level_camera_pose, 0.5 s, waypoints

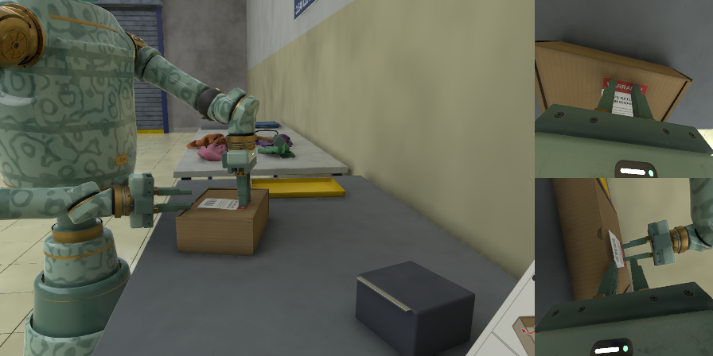R -186 251 869, 92 8 39, 9 -100 0, 23. L -54 260 897, 3 100 -1, -14 -1 -99, 27. Base. Camera 353, 0 23 97, 100 0 0
R453563467592508539509400500023 L486565474503600499486499401027 B500500500

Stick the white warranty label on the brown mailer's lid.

R451556443590507543508400500050 L479566475503600498487499401028
